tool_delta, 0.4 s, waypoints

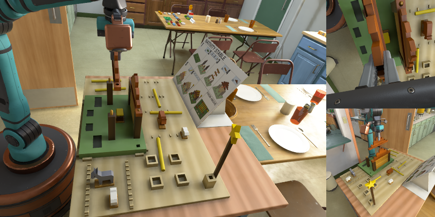R -121 315 684, 0 100 1, 98 0 22, 12. Base. Camera 1530, 8 60 80, 99 -14 0

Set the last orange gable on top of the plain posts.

R463479553500499500488 B500500500
